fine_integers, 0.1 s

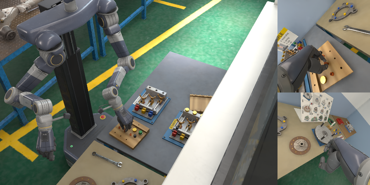R 356 -521 222, 0 0 -100, 67 -75 0, 10, tips 18 29 106, 18 65 108, 6 43 74, -10 40 66, -21 39 59. L 436 -109 44, 0 0 -100, -99 10 0, 0, tips 15 -35 124, 16 -57 126, 6 -44 70, -10 -40 62, -21 -39 56. Base. Camera 1122 -849 1358, -43 55 -71, 80 60 -2
35602,-52127,22175,-29331,-11183,-56,1018,1757,2899,10631,1775,6511,10818,625,4322,7383,-955,4031,6551,-2134,3924,5924,43622,-10917,4380,21059,-23288,-7,49,1496,-3492,12446,1606,-5710,12571,639,-4373,7041,-964,-3993,6248,-2078,-3902,5643,0,0,0

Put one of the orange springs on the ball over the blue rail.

35580,-52111,22195,-29335,-11185,-49,1042,1755,2908,10630,1775,6504,10810,624,4338,7337,-958,4045,6555,-2065,3881,5932,43688,-10594,6916,21070,-23286,-9,0,1582,-4049,12266,1694,-5248,12462,636,-4364,6891,-964,-4093,6048,-2106,-3974,5551,17,3,0
